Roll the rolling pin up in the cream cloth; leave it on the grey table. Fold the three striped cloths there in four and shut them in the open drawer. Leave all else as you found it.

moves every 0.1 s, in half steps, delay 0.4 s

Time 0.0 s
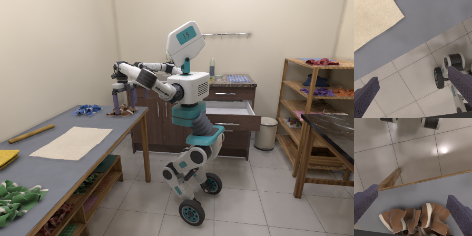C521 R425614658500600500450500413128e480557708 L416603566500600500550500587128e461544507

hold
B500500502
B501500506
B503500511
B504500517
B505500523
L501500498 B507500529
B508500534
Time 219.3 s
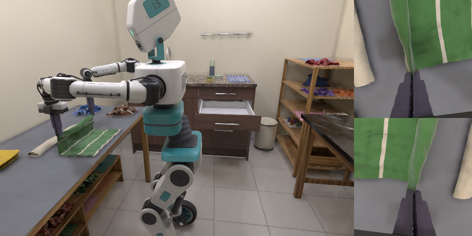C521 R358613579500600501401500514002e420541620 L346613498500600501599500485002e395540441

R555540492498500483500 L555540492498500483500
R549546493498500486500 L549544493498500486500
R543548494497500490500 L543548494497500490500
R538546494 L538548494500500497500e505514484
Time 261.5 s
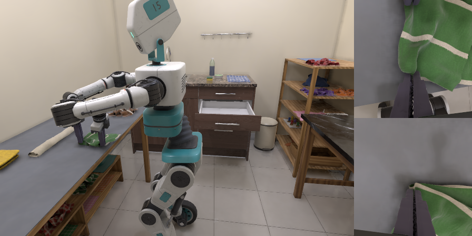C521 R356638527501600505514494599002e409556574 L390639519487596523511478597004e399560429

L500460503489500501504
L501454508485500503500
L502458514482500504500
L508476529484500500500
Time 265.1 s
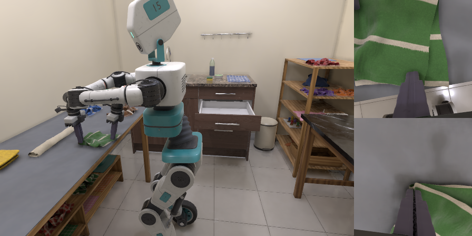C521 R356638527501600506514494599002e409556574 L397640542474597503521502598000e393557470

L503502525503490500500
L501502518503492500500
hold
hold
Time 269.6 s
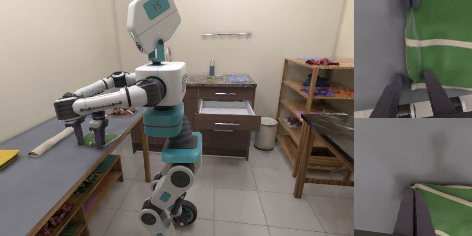C521 R355638527501600505514495599002e409556573 L387641519490599507514495599041e395560440

R501510506 L501502506500500500491
L499500507500500500491
L501502508500500500496
L501502508
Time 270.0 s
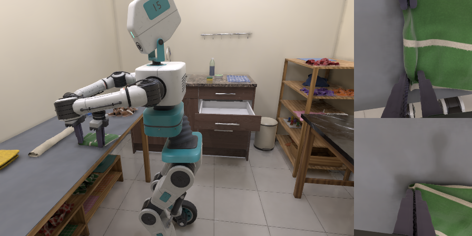C521 R356638527501600505514495599002e409556574 L388641520490599507514495599018e395560442

R501508506 L499502507
L499502507
L499502507
R499510504 L501502506
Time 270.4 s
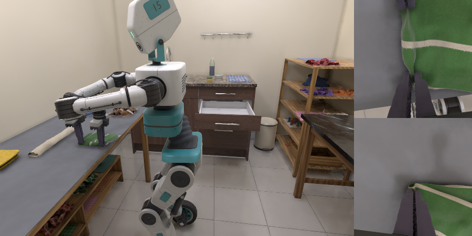C521 R356638528501600505514495599002e409556574 L388641521490599506514495599007e394560443

L501502506
hold
hold
L500502503
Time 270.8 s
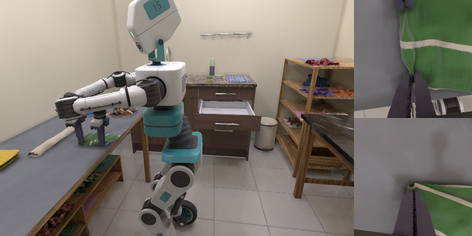C521 R356638528501600505514495599002e409556575 L388641522490599506514495599007e394560444

R502508501
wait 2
R502502501494500501500 L499492502494500501500
R503494502489500501500 L500482503489500501500
R501480508491500498500 L501470508e494474521
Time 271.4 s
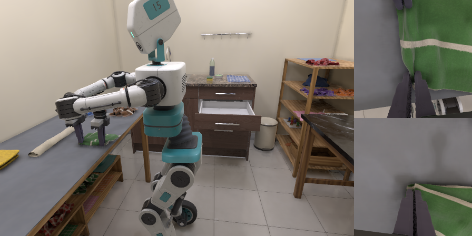C521 R355639529500600506514494599002e409556575 L388641523490599506514495599007e394560445

R500466513497502495500 L501460511
R499454517499500494500 L502452517
R500452523498500493500 L504450524
R500456523498500493500 L504454524
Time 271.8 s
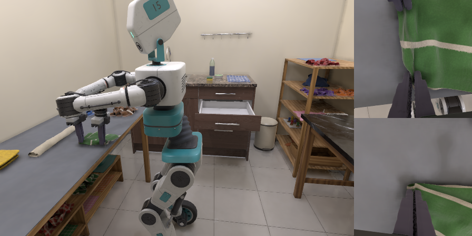C521 R356638529500600502514498599002e409555579 L388639523490599502514499599007e393559448

R501466518499500494500 L504464518
R498482509 L501480508
hold
hold
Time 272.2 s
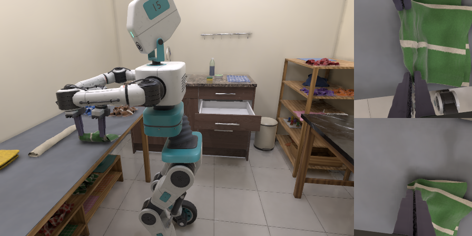C521 R356629532504600499514500599002e409551582 L388629527490599502514500599006e392553451

R503480502 L505482504
R505458504500500500500 L509460505
R508440506 L511440506500502503500
R508430506 L511428506e502456507
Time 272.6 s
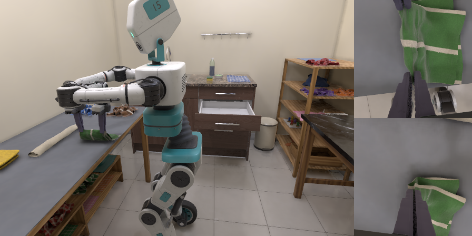C521 R356624535507600499514500599002e409549583 L389624529490599501514500599006e392551454

R508420509 L512420507500500503500e504450508
R510414510 L515414507e506452512
R510412510 L515414507499500502500e507454511
R509412507 L515414507500500503500e509454515
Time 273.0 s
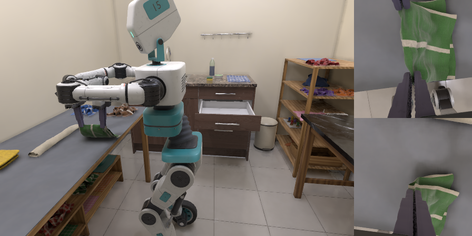C521 R357615536507600499514500599002e409545585 L390614530488599502515500599006e392547454

R508418509 L515420507e510454513
R507426508 L513428506499500502500
R504442508 L511440506
R502456504 L509456505500500500500
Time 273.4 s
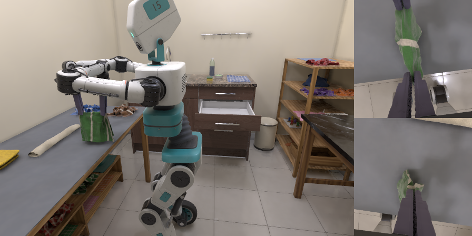C521 R360596538507600499514500599002e411535588 L393596532486599502515500599007e393536456

R498476503 L506476502
R496492502
hold
R496502502
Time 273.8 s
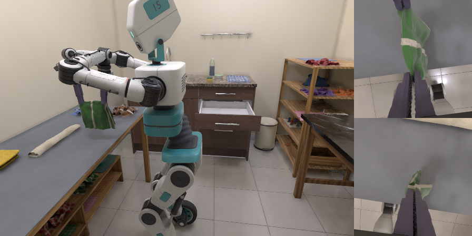C521 R362581539507600499514500599002e413528588 L395581533485599502515500599007e395527458

hold
hold
hold
hold
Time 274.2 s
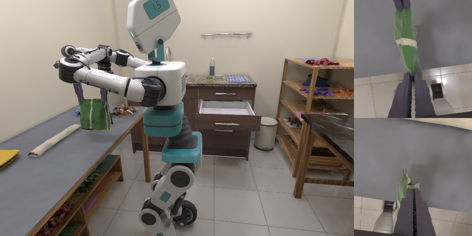C521 R362579539507600499514500599002e413526588 L396579534484599502515500599007e396526459

hold
hold
hold
hold
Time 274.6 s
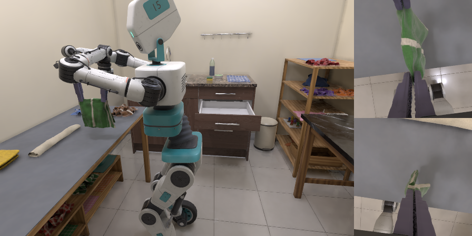C521 R362579539507600499514500599002e413526588 L396579534484599502515500599007e396526459

hold
hold
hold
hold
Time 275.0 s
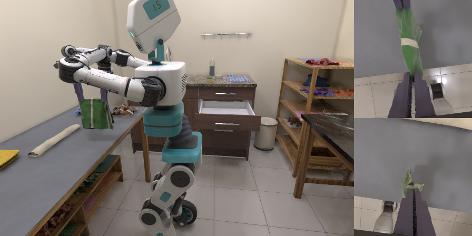C521 R362579539507600499514500599002e413526588 L396579534484599502515500599007e396526459

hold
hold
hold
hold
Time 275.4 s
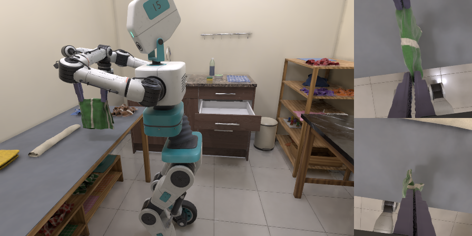C521 R362579539507600499514500599002e413526588 L396579534484599502515500599007e396526459

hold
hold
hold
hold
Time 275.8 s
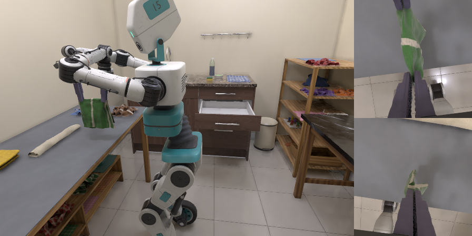C521 R362579539507600499514500599002e413526588 L396579534484599502515500599007e396526459

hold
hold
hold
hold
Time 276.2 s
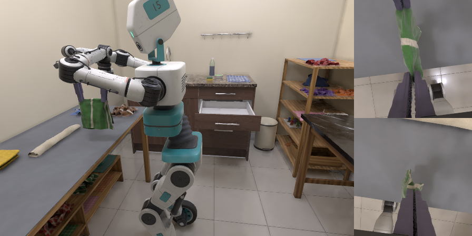C521 R362579539507600499514500599002e413526588 L396579534484599502515500599007e396526459

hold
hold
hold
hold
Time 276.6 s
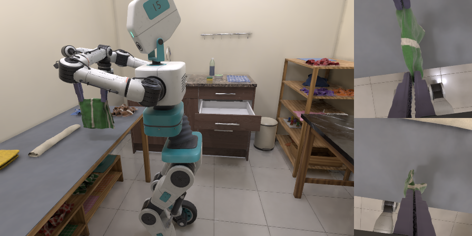C521 R362579539507600499514500599002e413526588 L396579534484599502515500599007e396526459

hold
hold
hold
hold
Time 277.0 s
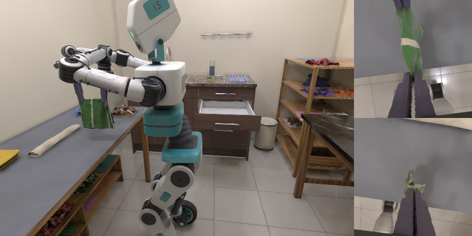C521 R362579539507600499514500599002e413526588 L396579534484599502515500599007e396526459

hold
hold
R497502500 L500502500500500503500
L500502500501500506500
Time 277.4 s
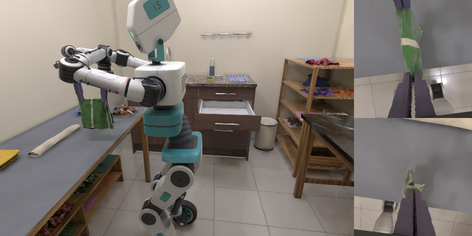C521 R362579539507600499514500599002e413526588 L396579534484599502515500599007e396526459

R499500502 L500502500501500506500
R500500503 L499502502501500506500
hold
hold
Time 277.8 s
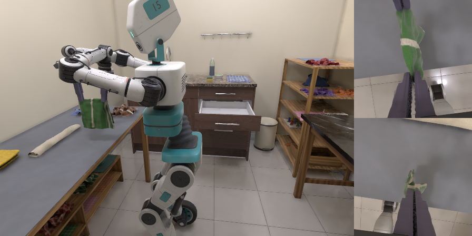C521 R362579539507600499514500599002e413526588 L396579534483599502515500599007e396526459

L498500499
hold
L500500500
hold
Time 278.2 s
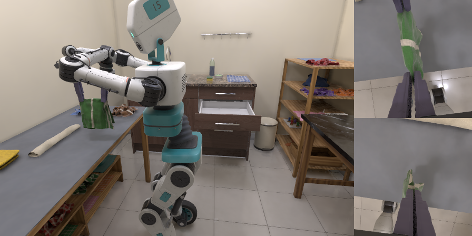C521 R362579539507600499514500599002e413526588 L395579534479598502515501599007e396525459

hold
hold
B500500498
B500500493
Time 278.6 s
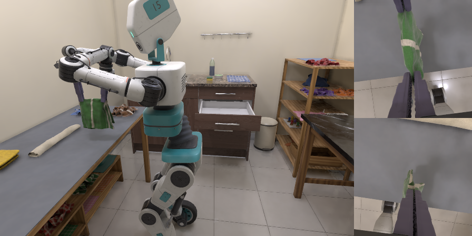C521 R362579539507600499514500599002e413526588 L395579534480598503515501599007e396525459

B500500488
B500500482
B500500476
B500500471
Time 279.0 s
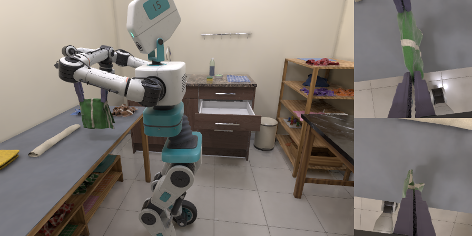C521 R362579539507600499514500599002e413526589 L395579534480598503515500599007e396525459

L502500501 B500500466
B500500460
B500500455
B500500451
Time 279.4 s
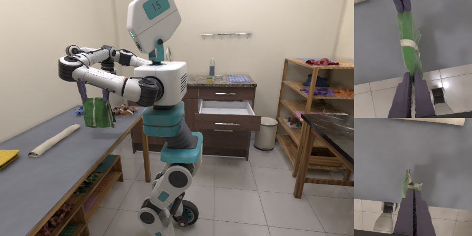C521 R364579548507600499521500598002e417526593 L396579540480598504521500598006e393525464

B500500447
R500500503 B500500442
L502498501 B500500438
R499500502500502500500 B500500434
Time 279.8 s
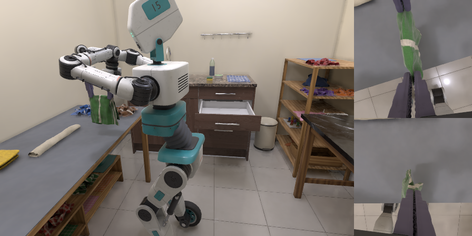C521 R368579563506600498533500594002e426526601 L400579552480598506533501594006e387525476

R500500500 B500500431
B500500427
B500500425
B500500422
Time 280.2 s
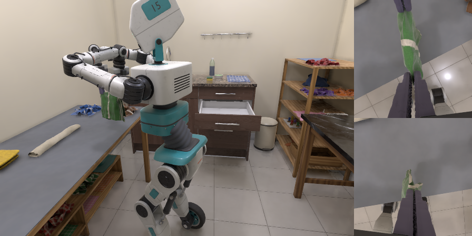C521 R379579585506600497550500587002e442526611 L408579568482598510550501587006e382525495

B500500420
B500500418
B500500417
B500500416
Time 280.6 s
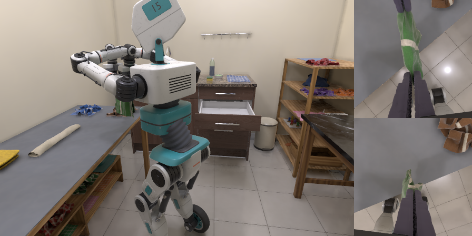C521 R394579605505600495566500575002e463526619 L419579583484598513566501575006e379525519

B500500416
B500500415
B500500415
L501500498501500498490 B500500415
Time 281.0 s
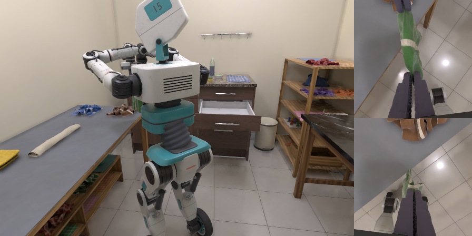C521 R419579626504600494583500556002e489526623 L437579598488598516582501557006e383525547

B500500416
L500500500 B500500418
B500500419
B500500421
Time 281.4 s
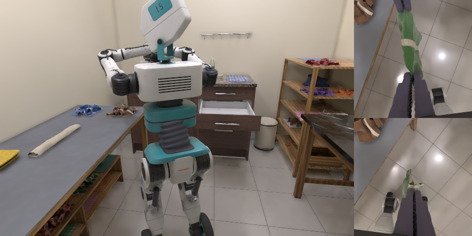C521 R449579641502600493594500533002e516526620 L460579609493598519594501534006e394525574

B500500423
B500500426
B500500429
B500500433
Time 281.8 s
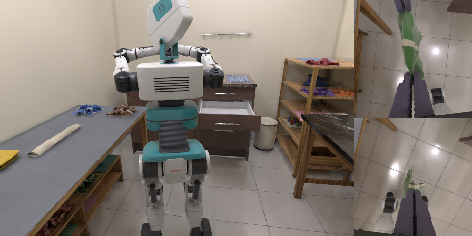C521 R485579648500600493600500505002e541526610 L486579614499598521600500506005e411525596

B500500436
B500500440
B500500444
B500500448
